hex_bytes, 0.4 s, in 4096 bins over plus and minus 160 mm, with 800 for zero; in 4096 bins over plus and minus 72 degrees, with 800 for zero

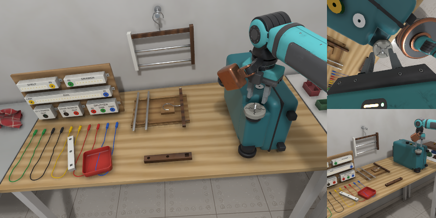R 248 500 589, 0 100 0, 72 0 -69, 39. Camera 1570, -8 66 75, 99 12 0

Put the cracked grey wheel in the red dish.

7DC8118017FE804818454
